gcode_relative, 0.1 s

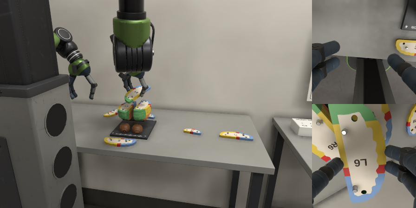R 489 -96 180, 35 12 -93, 38 89 26, 52, tips 0 -35 145, 12 34 147, -12 34 147. L 364 99 183, 0 0 -100, 0 -100 0, 62, tips 0 40 145, 12 -39 146, -12 -39 147. Base. Camera -474 -390 452, 93 19 -32, 20 -98 0

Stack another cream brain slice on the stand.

T1 G91 G1 X-2.9 Y10.1 Z-9.1 A-2.3 B4.5 C5.6 S37.5
T2 G91 G1 X0.0 Y0.0 Z0.0 A0.0 B0.0 C0.0 S61.6
